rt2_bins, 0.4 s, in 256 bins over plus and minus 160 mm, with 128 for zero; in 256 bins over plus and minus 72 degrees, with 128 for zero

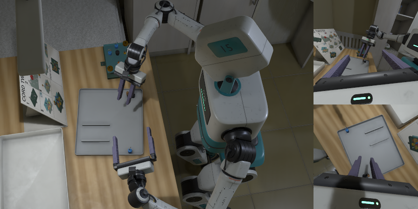R 455 -138 122, 21 30 -93, 82 -57 0, 34. L 437 108 260, 2 -99 -10, -94 -6 33, 128. Base. Camera 491 847 1814, -9 -49 -87, -99 10 5

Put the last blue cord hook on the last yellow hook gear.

0 122 203 125 137 122 150 186 128 128 128 128 128 128 0 128 128 128
